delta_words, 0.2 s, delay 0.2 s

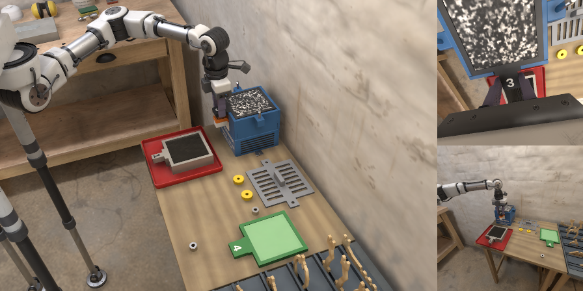R -38 720 1013, 1 100 0, 33 0 -94, 35. Base. Camera 865, -4 65 76, 100 6 0

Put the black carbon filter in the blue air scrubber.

R down 10 tipaway 0 close 11
